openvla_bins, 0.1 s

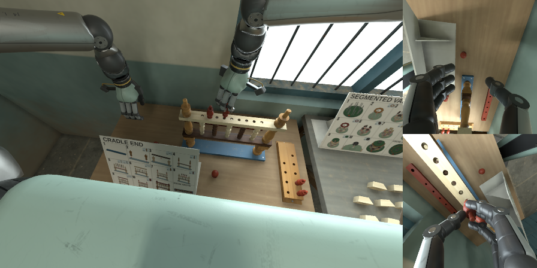R 96 -105 565, -10 58 81, -61 61 -51, 17, tips 0 -16 144, 23 1 142, 0 19 147, -23 2 142. L -266 -105 659, 1 50 87, 13 -86 49, 59, tips 0 39 145, 23 -36 147, 0 -37 146, -23 -37 147. Base. Head 8 60. Camera 1543, 0 -50 -87

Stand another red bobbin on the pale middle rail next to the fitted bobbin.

128 129 131 128 128 128 5 128 128 128 128 128 128 128 128 128 128 128 128 128 128 128 128 128 128 118 128 128 128 128 128 128 128 128 128 128 128 128 128 128 128 128 128
